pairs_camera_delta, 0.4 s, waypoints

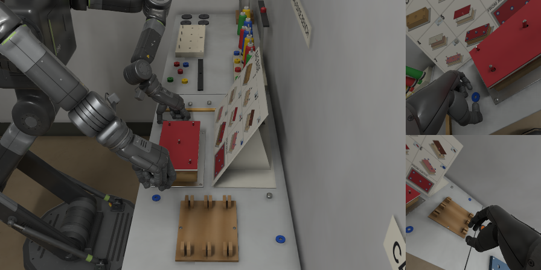R -108 108 1000, 2 81 58, 100 0 -4, 18, tips 15 30 125, 24 63 125, 6 63 125, -10 40 66, -22 39 59. L -100 -34 1520, 2 81 58, -100 0 4, 20, tips 17 -22 106, 17 -71 108, 7 -43 74, -10 -41 66, -21 -39 60. Base. Camera 862, -2 -81 -58

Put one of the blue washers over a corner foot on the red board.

R: position x=+0 y=+0 z=+0 rotation rx=+0.0 ry=+0.0 rz=+0.0 grip=-1 thumb thumb_x=+0 thumb_y=+0 thumb_z=+0 index index_x=+0 index_y=+0 index_z=+0 middle middle_x=+0 middle_y=+0 middle_z=+0 ring ring_x=+0 ring_y=+0 ring_z=+0 little little_x=+0 little_y=+0 little_z=-1 | L: position x=+0 y=+7 z=+5 rotation rx=+0.0 ry=+0.0 rz=-0.1 grip=+1 thumb thumb_x=+0 thumb_y=+0 thumb_z=+1 index index_x=+0 index_y=+0 index_z=+0 middle middle_x=+0 middle_y=+0 middle_z=+0 ring ring_x=+0 ring_y=+0 ring_z=-1 little little_x=+0 little_y=+0 little_z=+0 | base forward=+0 left=+0 turn_left=+0.0
